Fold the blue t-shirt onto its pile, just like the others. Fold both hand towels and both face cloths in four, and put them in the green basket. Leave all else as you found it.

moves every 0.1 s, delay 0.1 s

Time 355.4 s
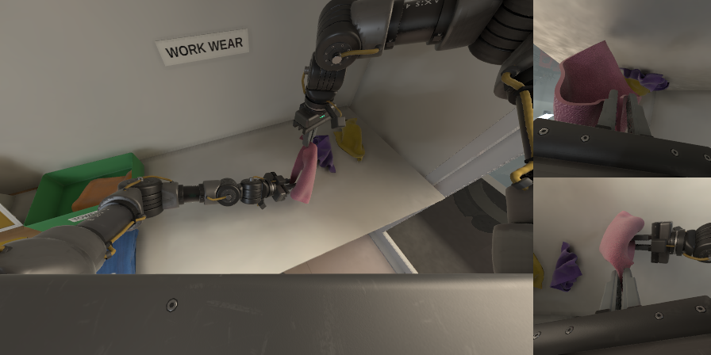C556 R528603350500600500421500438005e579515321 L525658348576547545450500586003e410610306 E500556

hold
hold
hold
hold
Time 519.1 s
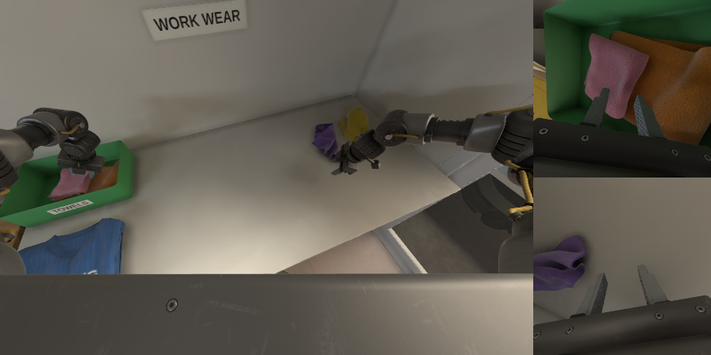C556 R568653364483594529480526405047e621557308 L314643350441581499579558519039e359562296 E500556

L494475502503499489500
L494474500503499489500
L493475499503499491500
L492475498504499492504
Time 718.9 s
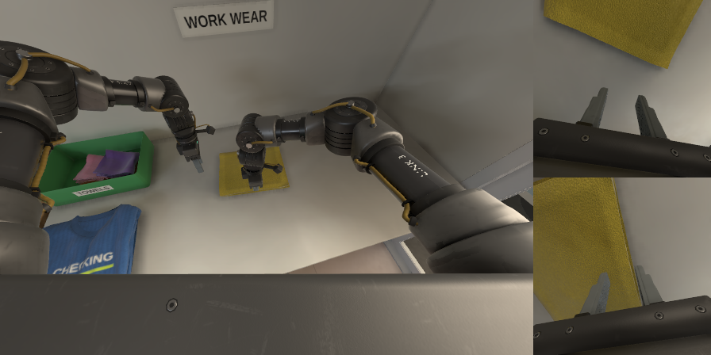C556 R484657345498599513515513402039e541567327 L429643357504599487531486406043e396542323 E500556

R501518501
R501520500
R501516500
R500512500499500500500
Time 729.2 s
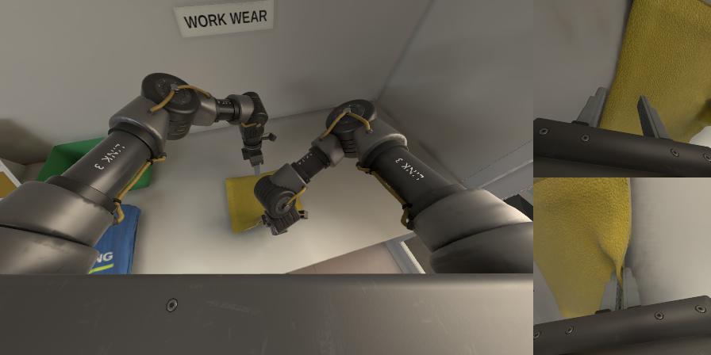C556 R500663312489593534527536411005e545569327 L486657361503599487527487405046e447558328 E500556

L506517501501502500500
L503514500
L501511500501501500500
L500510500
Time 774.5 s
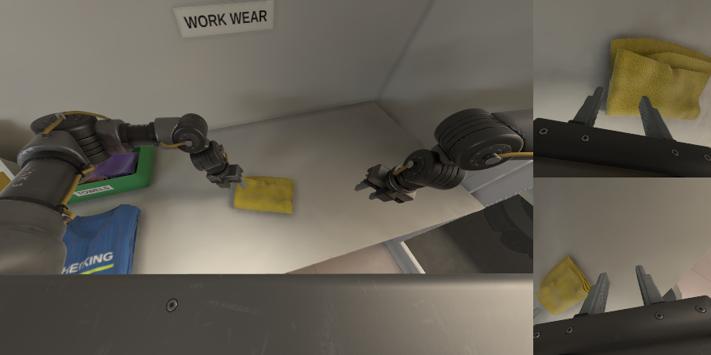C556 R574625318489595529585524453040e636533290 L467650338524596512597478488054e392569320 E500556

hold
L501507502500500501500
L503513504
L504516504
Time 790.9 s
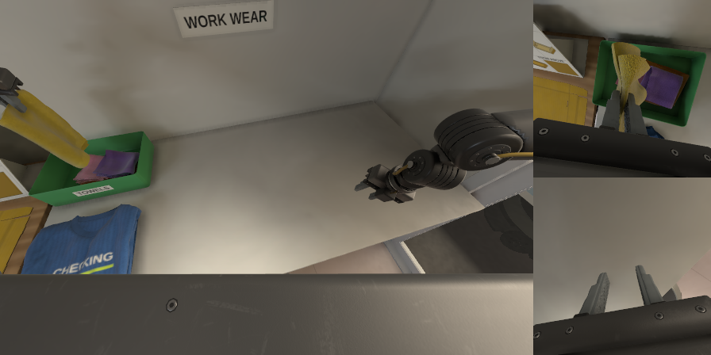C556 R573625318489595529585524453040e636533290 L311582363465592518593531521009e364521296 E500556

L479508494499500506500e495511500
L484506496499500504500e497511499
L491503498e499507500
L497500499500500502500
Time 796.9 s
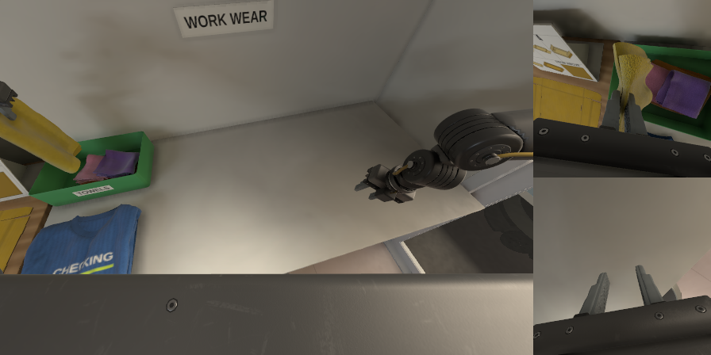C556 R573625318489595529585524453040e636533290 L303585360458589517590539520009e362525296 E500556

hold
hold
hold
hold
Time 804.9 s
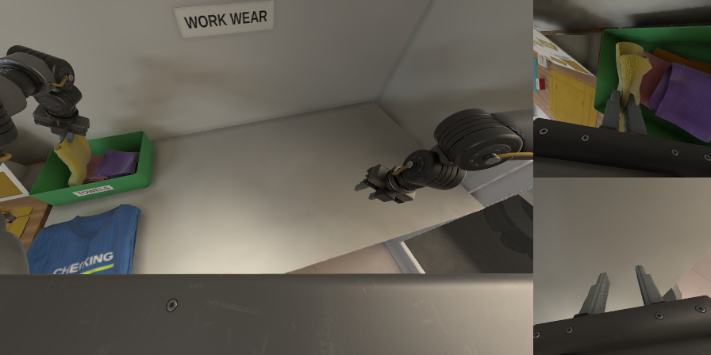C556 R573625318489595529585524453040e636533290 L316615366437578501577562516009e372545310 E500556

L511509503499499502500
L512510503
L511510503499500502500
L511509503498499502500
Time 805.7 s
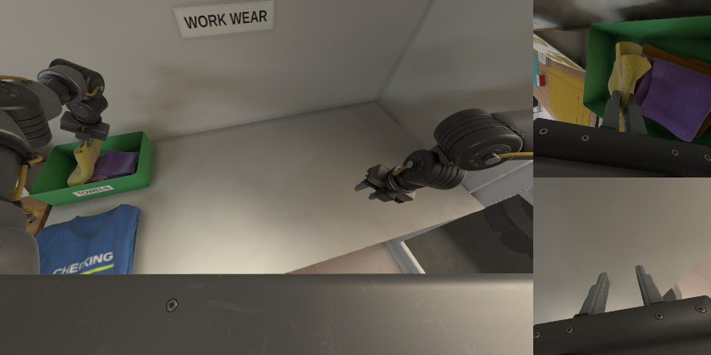C556 R573625318489595529585524453040e636533290 L326624369434575497574566516009e380552316 E500556

L510510503499499502500
L511510503499499502500
L511510503499500502500
L511510503499500502500
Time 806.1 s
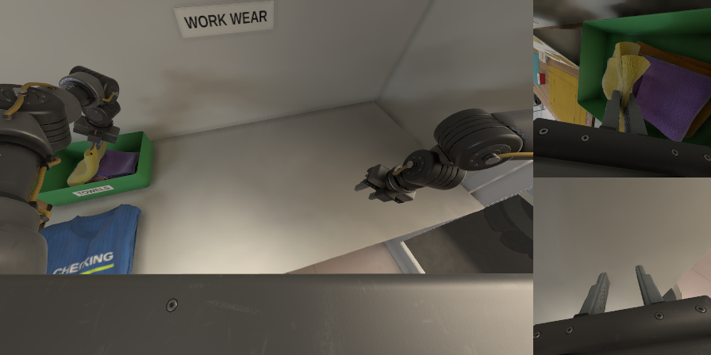C556 R573625318489595529585524453040e636533290 L330628370432574496572567515009e385556318 E500556

L510510503499500502500
L510510503499499503500
L510510503
L511511502499500502500
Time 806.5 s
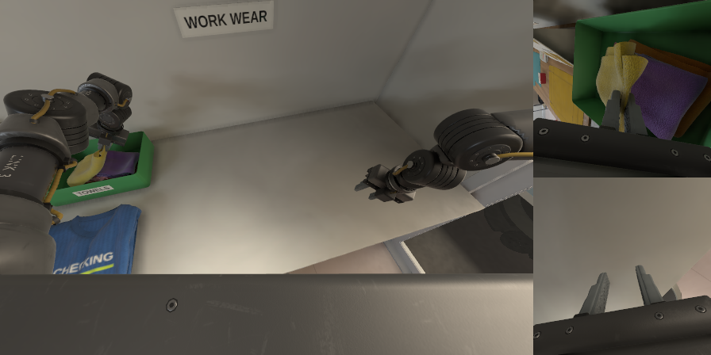C556 R573625318489595529585524453040e636533290 L334633372430572494570569515009e392561321 E500556

L510510502498500502500
L510510502498499503500
L508508502
L506506502499499502500
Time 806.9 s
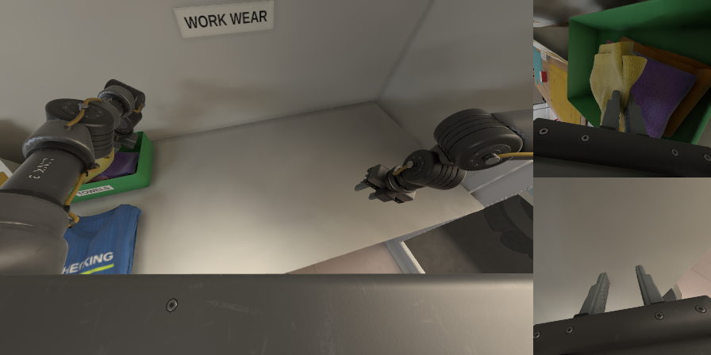C556 R574625318489595529585524453040e636533290 L338637373429570493569571514009e402568324 E500556

L503503500e516511501
L502500500500500501500e504503501
L499499499
hold
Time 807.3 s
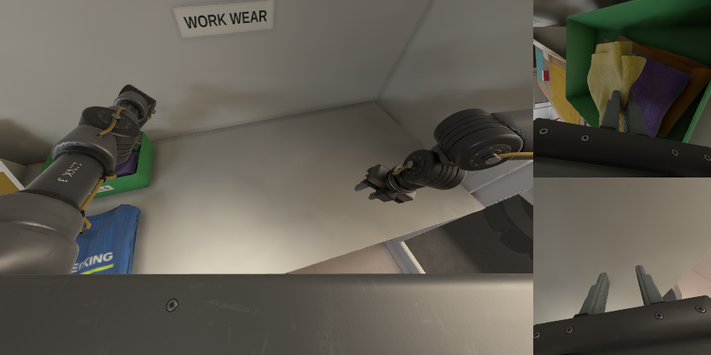C556 R573625318489595529585524453040e636533290 L340638373428569492568572514009e405571324 E500556

hold
hold
hold
L502503499e492495497
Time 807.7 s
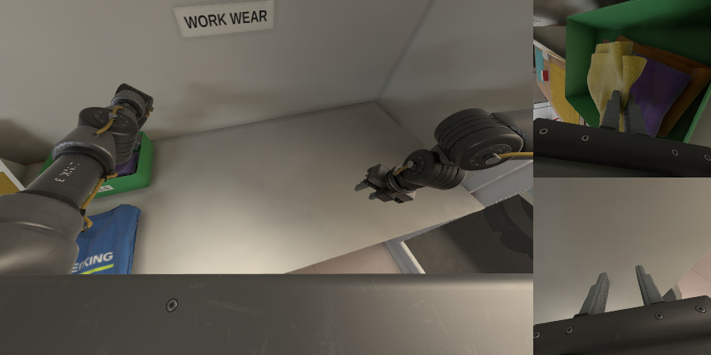C556 R573625318489595529585524453040e636533290 L339638373428569492568572514009e406571324 E500556

L504506500501501501500e484491496
L504508501502502501500e484493496
L504507502
L504505500501501500500
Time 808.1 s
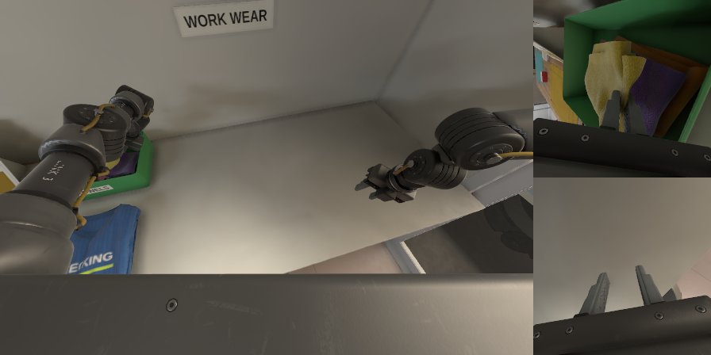C556 R573625318489595529585524453040e636533290 L341641373428569495568572514009e401570323 E500556

hold
L500499500
hold
hold
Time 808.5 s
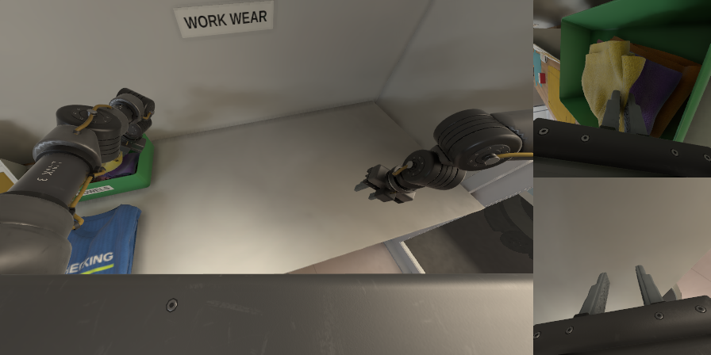C556 R573625318489595529585524453040e636533290 L341642374428569495568572514009e400569323 E500556

hold
L501500500500500501507
hold
L500500500500500500510
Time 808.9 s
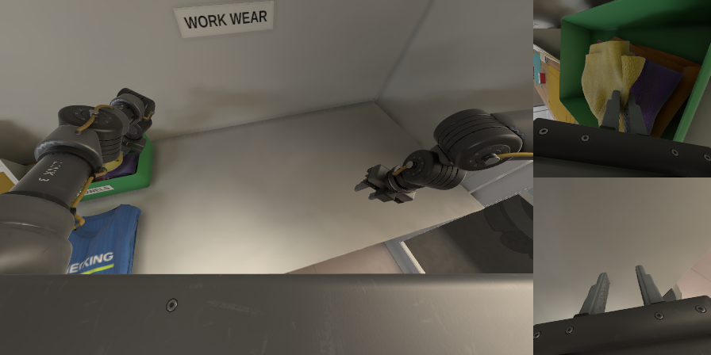C556 R573625318489595529585524453040e636533290 L341642374428569496568572514010e400569323 E500556

hold
L500499500500500500491
L500499499500500500491
L500499499500500500491
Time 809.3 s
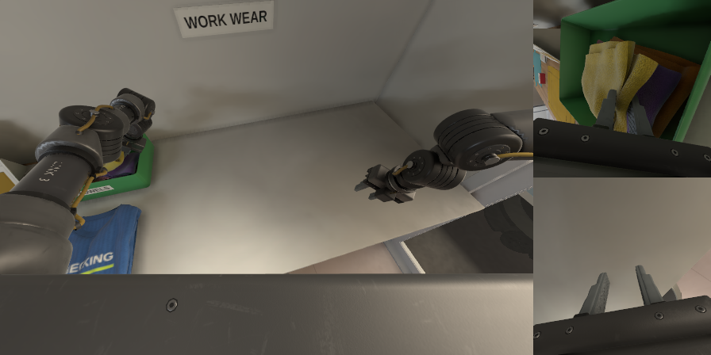C556 R573625318489595529585524453040e636533290 L341642373428569495568572514012e399569323 E500556

L500500500
L500500500500500500507
hold
L500500500500500500505
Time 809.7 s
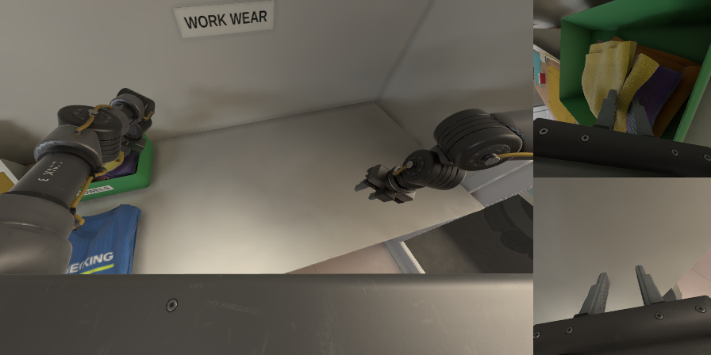C556 R573625318489595529585524453040e636533290 L341642373428569495568572514019e399569323 E500556

hold
hold
hold
hold
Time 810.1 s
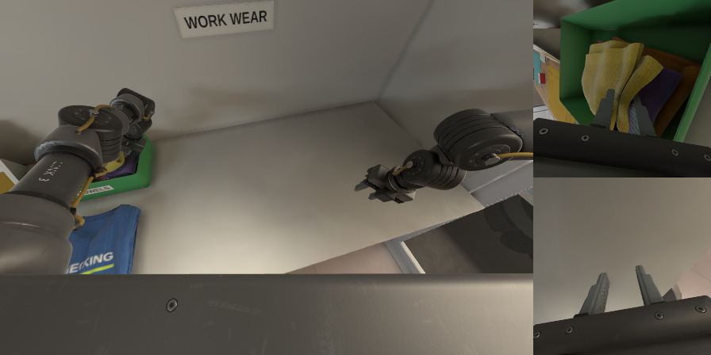C556 R573625318489595529585524453040e636533290 L341642374428569495568572514024e400569323 E500556

L500499500
L502498500
L504496500
L507494501
L509493501
L510493501
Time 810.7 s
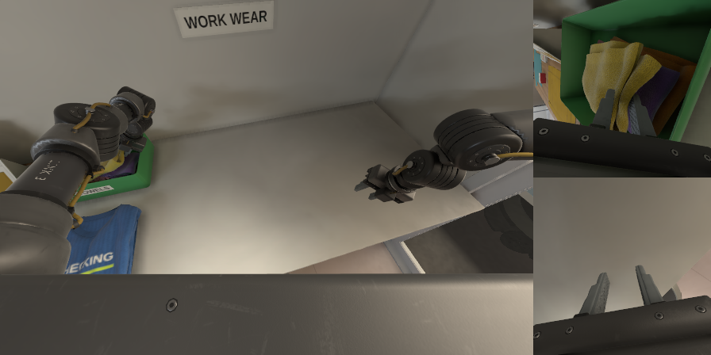C556 R573625318489595529585524453040e636533290 L343640374428569496568572514024e399567323 E500556

L510492501500500500503
L510492501
L510492501
L510492501
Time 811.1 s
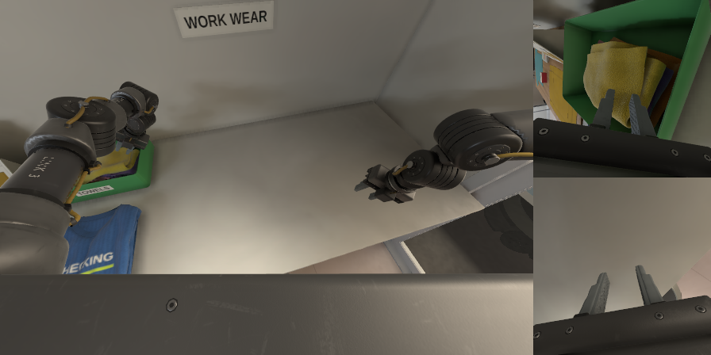C556 R573625318489595529585524453040e636533290 L348637374428569496568572514027e399564324 E500556

L510492502
L507494501
L506496500
L503498500
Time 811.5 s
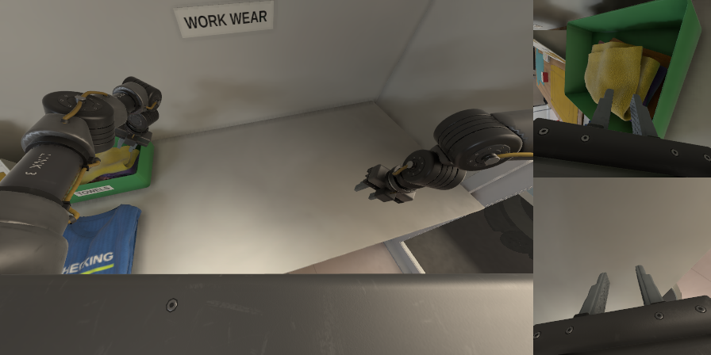C556 R573625318489595529585524453040e636533290 L351634375428569496568572514027e400561324 E500556

hold
hold
hold
L500499500
L500494499501500498500
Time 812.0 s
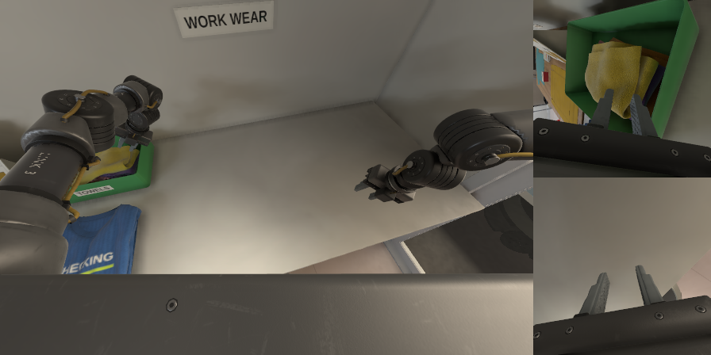C556 R573625318489595529585524453040e636533290 L352634375428569496568572514027e400561324 E500556

L499488499502501495506
L498479498504501492500e470471491
Re500501500 L499474497505501489507e466464486
L499470497505501488500e466462482
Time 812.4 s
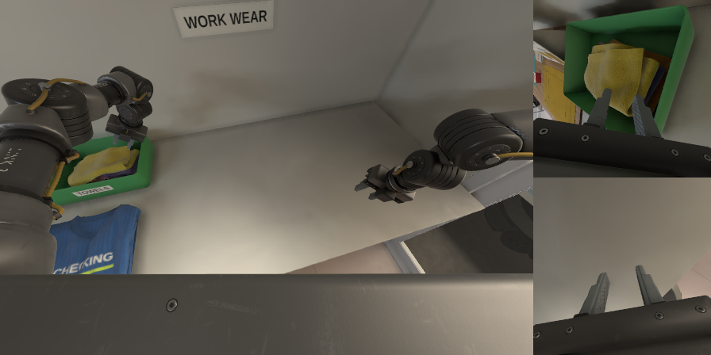C556 R573625318489595529585524453040e636533290 L352626375435576500575564517036e389550320 E500556

L499471497505502488504e470466483
L498472497504501488500e475466481
L498472496504501487504e476469480
L497471496505501487500e476473479
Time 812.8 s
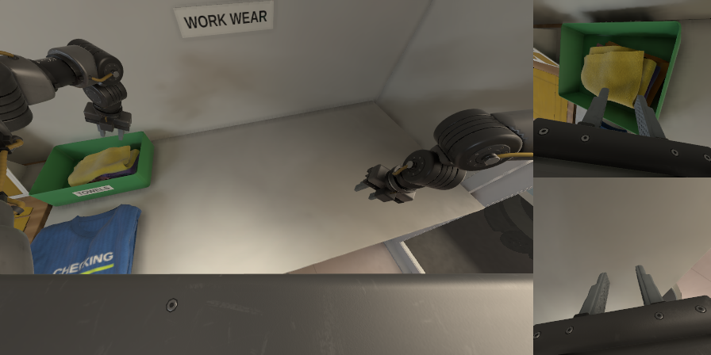C556 R573625318489595529585524453040e636534290 L351614373450586507585548519044e377536312 E500556

L497471495505500488504e477478477
L496471495505500488500e480480479
L496472496504501488500e484481481
L497477497503501491500e489483484
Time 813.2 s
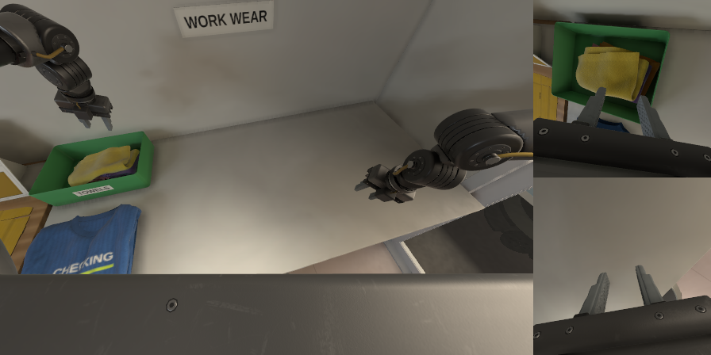C556 R573625318489595529585524453040e636533290 L350602372466593513593531521048e369527304 E500556

L498483497503500493500e493485489
L500491499
L499497499500500499503
hold
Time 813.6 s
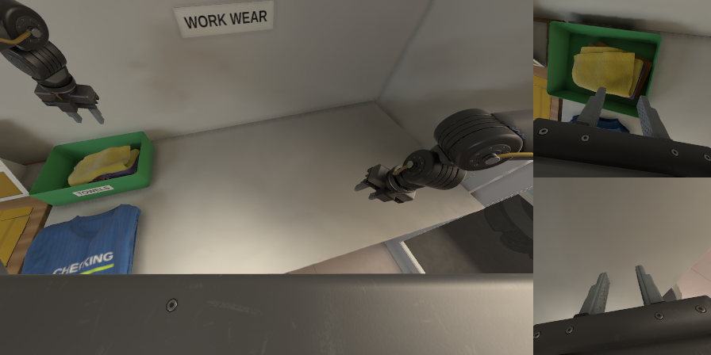C556 R573625318489595529585524453040e636533290 L349597371472595516595525521051e367523300 E500556

L500500500500500500500
hold
L500500500
hold
hold
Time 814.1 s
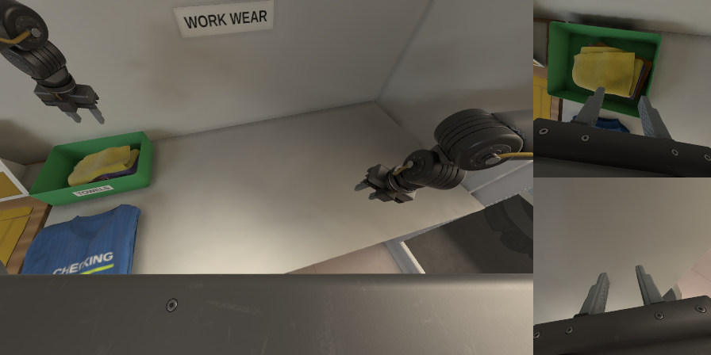C556 R573625318489595529585524453040e636533290 L349597371472595516595525521051e367524300 E500556

hold
L509497496500500500503
L519494491500500500512
L530490486e499484492
L538489482499500500512e503477492
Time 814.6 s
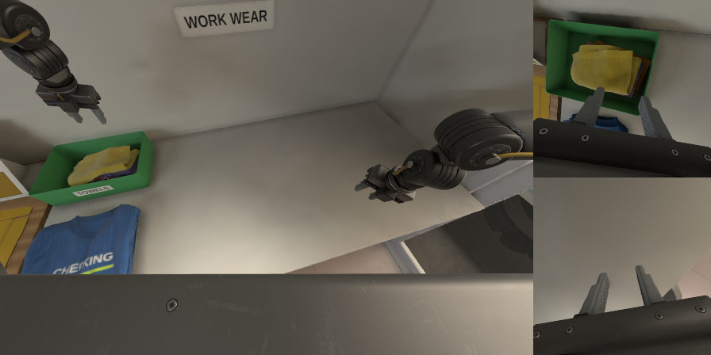C556 R574625318489595529585524453040e636533290 L354596368471595516594525521063e366521298 E500556

L542489478e506473492
L541491476499500499508e505478492
L537493475e505480492
L534496473498499500505e505482494
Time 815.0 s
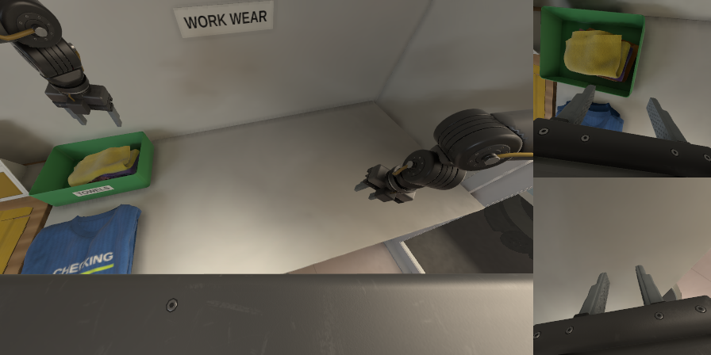C556 R573625318489595529585524453040e636533290 L371592359472595515595525521079e368511294 E500556

L533498471497499501500e509483498
L533499470495499502504e515481501
L533500468494499502500e517482503
L532499466494498503505e518482504
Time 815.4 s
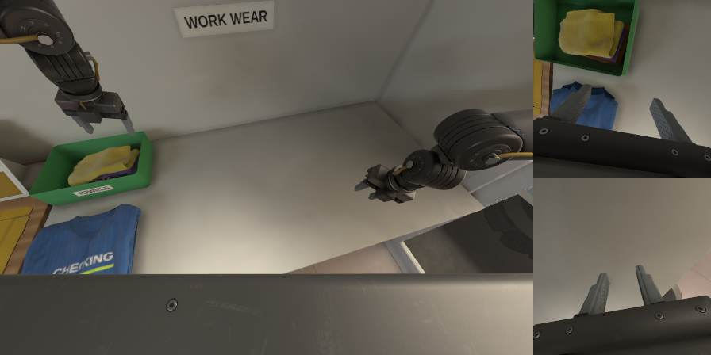C556 R574625318489595529585524453040e636533290 L385591347469595511594528521088e373503294 E500556

L531500464495498503500e519483504
L530500463495499503504e524478503
L528500461494499502500e524480502
L526499461494499502500e521485503
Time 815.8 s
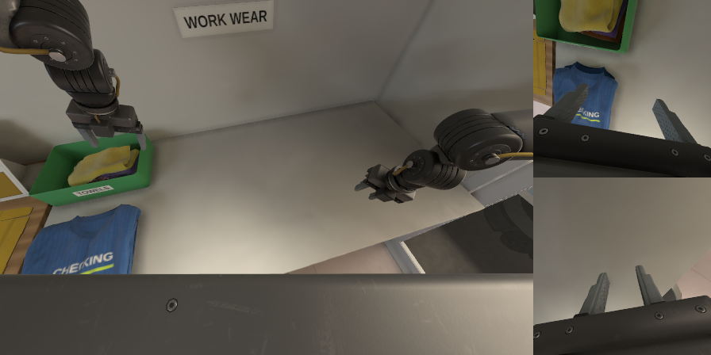C556 R573625318489595529585524453040e636534290 L397591332465593504592534521097e382495296 E500556

L521500467495499502500e515491503
L514500476496499502500
L507501487
L502500496499499500503
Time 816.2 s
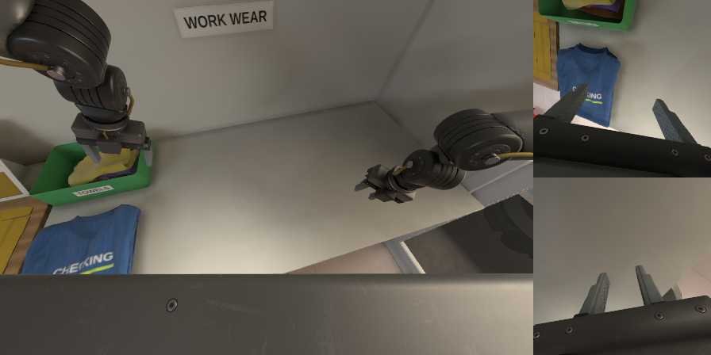C556 R573625318489595529585524453040e636533290 L405591320462592498590538520097e387492297 E500556

hold
L500500500
hold
hold
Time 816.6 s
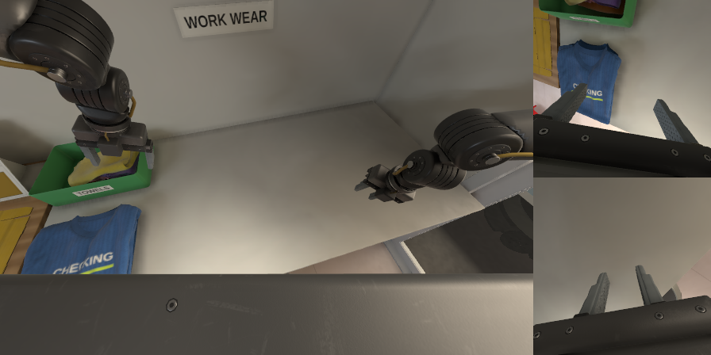C556 R573625318489595529585524453040e636533290 L405591319462592497590538520100e387492297 E500556

hold
hold
hold
hold
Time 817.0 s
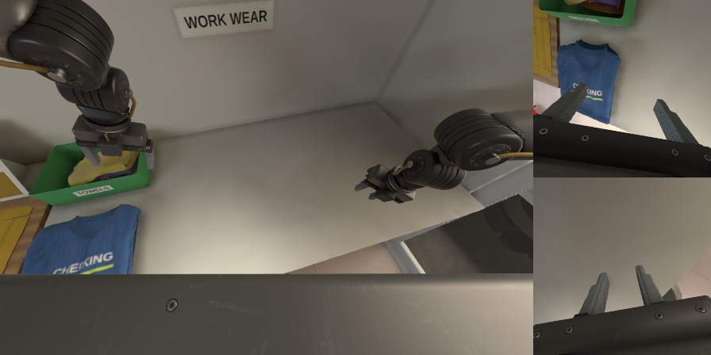C556 R573625318489595529585524453040e636533290 L405591319462592497590538520100e387492297 E500556

hold
hold
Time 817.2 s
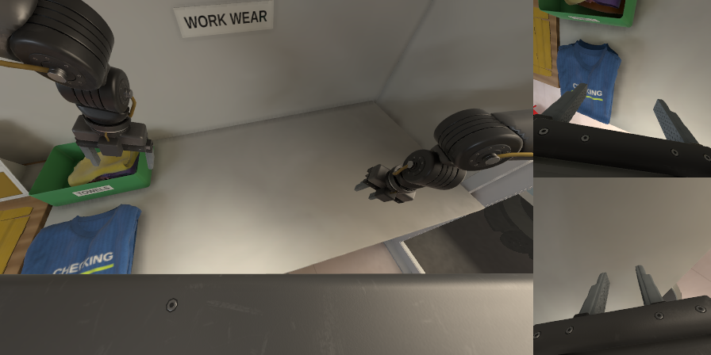C556 R573625318489595529585524453040e636533290 L405591319462592497590538520100e387492297 E500556

hold
L500500500
done
